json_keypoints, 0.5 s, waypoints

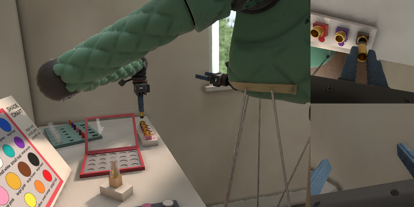R 510 -449 1004, 99 -2 17, -2 -100 1, 110. L 628 -21 890, 0 0 -100, 72 -70 0, 16. Base. Camera -110 883 1155, 57 -79 -20, -82 -58 -5
{"right": {"points": [391.9, -446.4, 983.3, 511.4, -383.6, 1003.0, 508.8, -513.6, 1004.6]}, "left": {"points": [628.1, -21.2, 1009.9, 640.4, -33.6, 889.9, 614.9, -8.6, 890.0]}, "base": [0.0, 0.0, 0.000]}

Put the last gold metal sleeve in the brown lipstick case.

{"right": {"points": [391.6, -446.6, 983.3, 511.2, -383.8, 1003.0, 508.5, -513.7, 1004.6]}, "left": {"points": [628.2, -21.1, 997.4, 638.4, -31.4, 877.3, 617.1, -10.5, 877.4]}, "base": [0.0, -0.1, 0.000]}
